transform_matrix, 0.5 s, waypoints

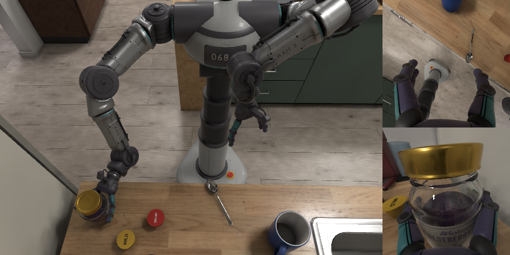R 486 -339 958, 95 -32 -5, -32 -95 0, 82, tips 0 -47 96, 8 46 97, -8 46 97. L 332 50 1102, 27 15 -95, 49 -87 0, 81, tips 0 47 96, 8 -46 97, -8 -46 97. Camera 676 -61 1629, -57 -4 -82, -3 100 -3
right matrix: 0.047 -0.320 0.946 0.486 -0.018 -0.948 -0.319 -0.339 0.999 -0.002 -0.050 0.958; gripper: 0.082; thumb: 0.000 -0.047 0.096; index: 0.008 0.046 0.097; middle: -0.008 0.046 0.097
left matrix: 0.828 0.491 0.271 0.332 0.467 -0.871 0.154 0.050 0.312 -0.001 -0.950 1.102; gripper: 0.081; thumb: 0.000 0.047 0.096; index: 0.008 -0.046 0.097; middle: -0.008 -0.046 0.097

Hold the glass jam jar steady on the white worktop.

right matrix: 0.047 -0.320 0.946 0.486 -0.018 -0.947 -0.319 -0.339 0.999 -0.002 -0.050 0.958; gripper: 0.068; thumb: 0.000 -0.040 0.096; index: 0.008 0.038 0.097; middle: -0.008 0.038 0.097
left matrix: 0.828 0.492 0.271 0.333 0.467 -0.871 0.154 0.051 0.311 -0.001 -0.950 1.099; gripper: 0.061; thumb: 0.000 0.032 0.098; index: 0.008 -0.034 0.099; middle: -0.008 -0.034 0.099
